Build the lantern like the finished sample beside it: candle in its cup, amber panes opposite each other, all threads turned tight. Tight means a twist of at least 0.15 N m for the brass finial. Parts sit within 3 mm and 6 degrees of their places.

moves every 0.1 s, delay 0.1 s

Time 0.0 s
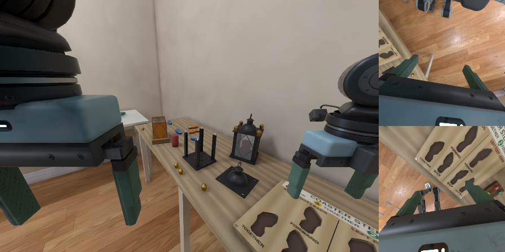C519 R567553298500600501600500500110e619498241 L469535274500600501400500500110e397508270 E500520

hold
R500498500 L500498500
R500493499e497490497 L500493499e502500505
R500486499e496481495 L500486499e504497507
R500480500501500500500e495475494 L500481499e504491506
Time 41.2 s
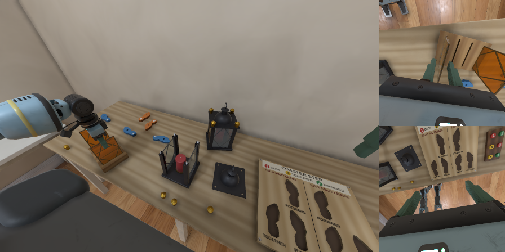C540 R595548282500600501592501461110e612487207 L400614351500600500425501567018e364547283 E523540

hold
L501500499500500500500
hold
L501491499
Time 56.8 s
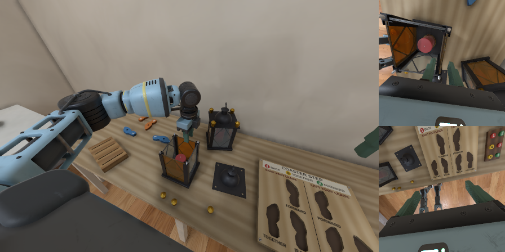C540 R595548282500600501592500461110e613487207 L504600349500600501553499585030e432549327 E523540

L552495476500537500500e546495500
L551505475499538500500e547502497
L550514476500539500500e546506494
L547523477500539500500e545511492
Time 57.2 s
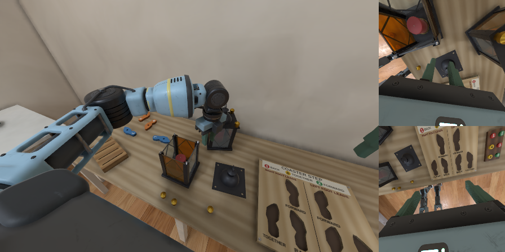C540 R595548282500600501592500461110e612487208 L528601338500600500593500538030e452549326 E523540

L544527479500538500500e542513490
L542528481500537499500e540513487
L535525484500531499500
L525518488500523499500
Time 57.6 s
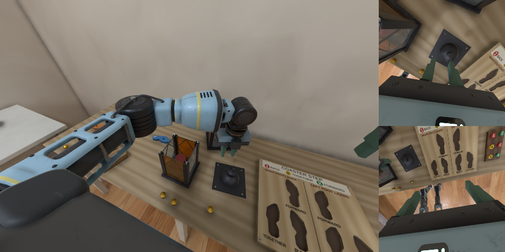C540 R595548282500600501592501461110e612487207 L546612329500600500599500486030e469554321 E523540

L514512492500514500500
L506504498
hold
L500500500500500499500
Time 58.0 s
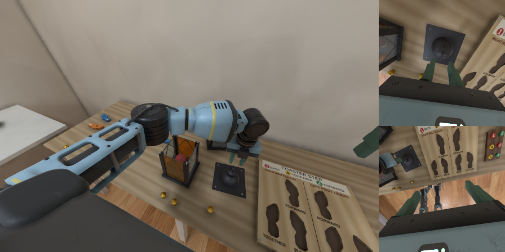C540 R595548282500600501592500461110e612487207 L549615328500600500596500474030e473556319 E523540

hold
hold
L500510501
L501520501500501500500
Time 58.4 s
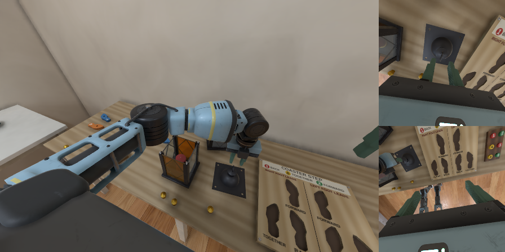C540 R595548282500600501592501461110e612487207 L550615328500600500596500473030e473557319 E523540

L501524500
L500521501
L500520500
L500517500
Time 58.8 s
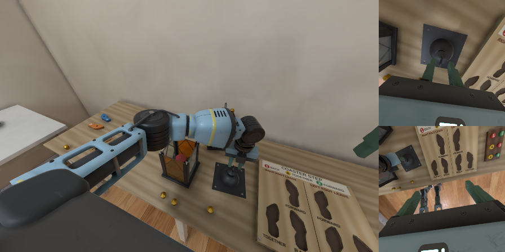C540 R595548282500600501592501461110e612487207 L550625328500600500596500473030e474562317 E523540

L500511500
hold
hold
hold
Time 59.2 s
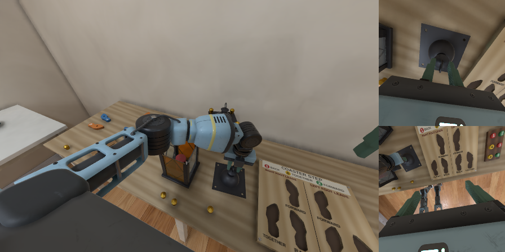C540 R595548282500600501592501461110e612487207 L550629328500600500596500473030e474563317 E523540

L500499500500500500470
hold
L500500500
hold
hold
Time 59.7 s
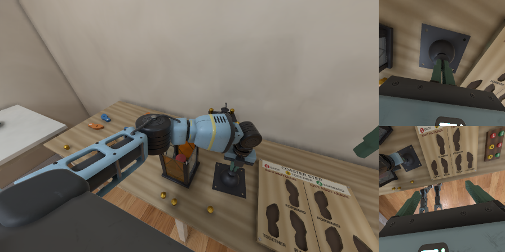C540 R595548282500600501592501461110e612487207 L550629328500600500596500473003e474563317 E523540

hold
L500492500
L499477500e499485505
L497459501500494500500
L491446501500484500500
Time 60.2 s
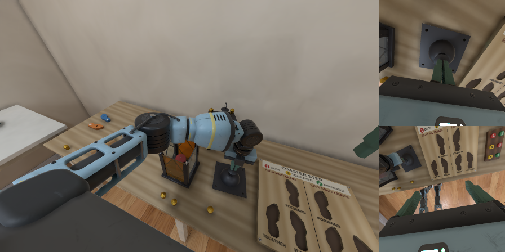C540 R595548282500600500592501461110e612487207 L549622328500600500596500473003e473558318 E523540

L488439502500475500500
L486438503500470500500e486468508
L482441503500468500500e483469508
L476443505500468500500e477471508
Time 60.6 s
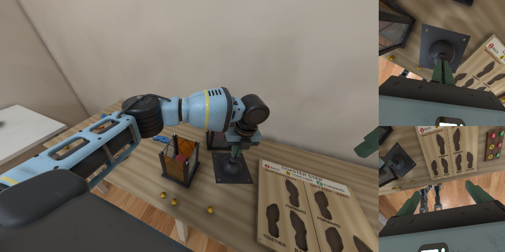C540 R595548282500600501592501461110e612487207 L543594329500600500599500517003e466545322 E523540

L466450506500468500500e469475508
L456458508500468500500e459481509
L447472509500468500500e451489509
L442486510499467500500e445497507
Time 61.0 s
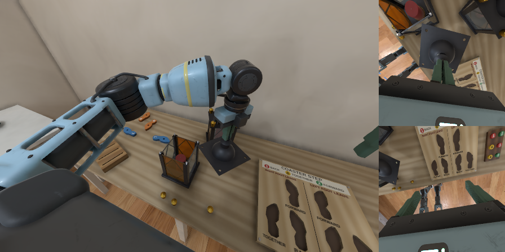C540 R595548282499600500592501461110e612487207 L525577332500600500580500560003e449537326 E523540

L441491510500468500500e442497502
L441496510500469501500e443499498
L450501508499475501500e452502496
L465507506499485500500e465505496
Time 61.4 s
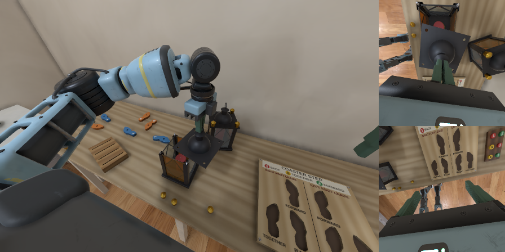C540 R595548282500600501592501461110e613487207 L503575336500600501550499587003e426538326 E523540

L481507503500494500500
L493503501
L499500500
hold
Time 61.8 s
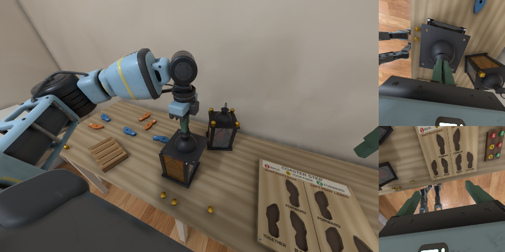C540 R595548282500600501592501461110e612487207 L496577337500600500542500591003e421538325 E523540

hold
L491502504
L483505507
L483507506500499499500
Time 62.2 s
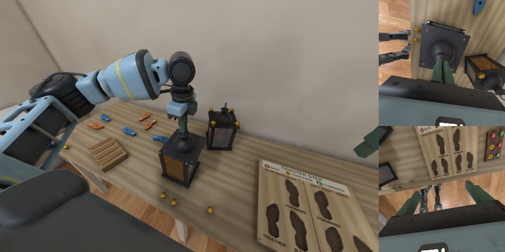C540 R595548282500600501592501461110e612487207 L492579338500600500542500591003e417539325 E523540

L489506504
L494503502
L499501500
L500504500
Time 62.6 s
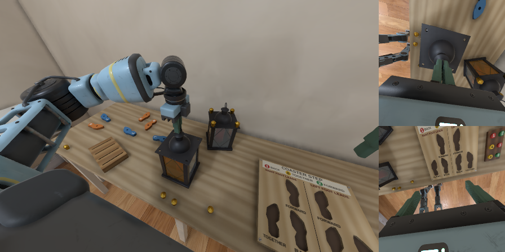C540 R595548282500600501592501461110e612487207 L489581339501600500541499591003e414541324 E523540

L500507500
L500509500
L500508500
L500505499
